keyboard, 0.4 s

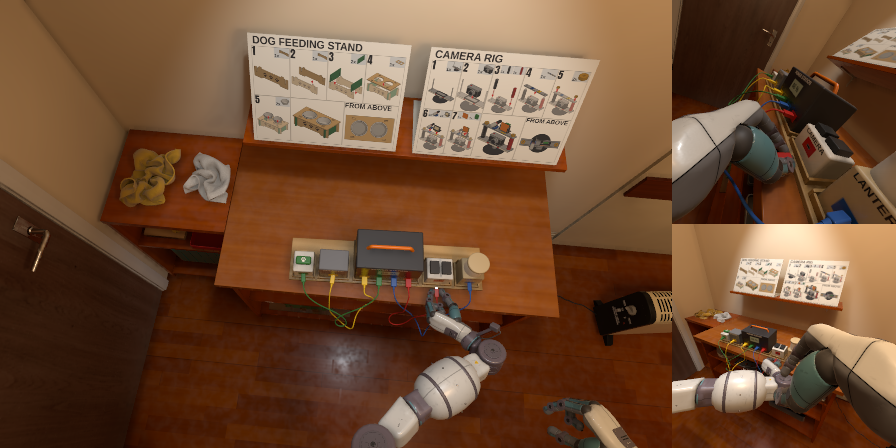R 509 1086 -45, -50 86 10, -6 -15 99, 11, tips 21 36 153, 23 80 155, 9 55 93. L 347 1410 324, -3 44 90, 100 5 1, 0, tips 26 -45 153, 25 -75 155, 9 -54 84. Base. Camera 2181, 1 93 38, 100 -1 0

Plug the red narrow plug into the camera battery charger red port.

L> a1 r9 s2 l3 thumb 4 -27 -11 index 5 24 -11 middle 0 -1 -3
